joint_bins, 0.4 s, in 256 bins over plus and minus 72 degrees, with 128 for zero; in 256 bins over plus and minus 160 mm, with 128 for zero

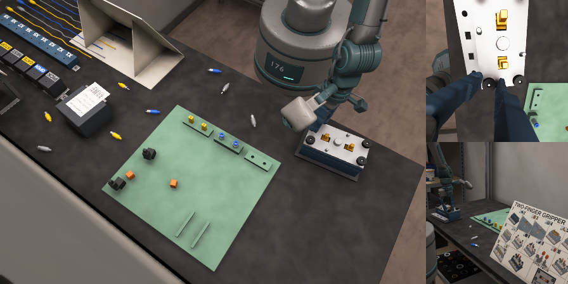R joints -30 22 130 -14 23 148, 412 197 86, 13 -3 -99, 95 -27 13, 30. Torso joints 220. Base. Camera 948 195 810, -41 -27 -87, -53 85 -1

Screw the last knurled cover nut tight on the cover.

131 126 129 154 125 27 84 128 128 128 128
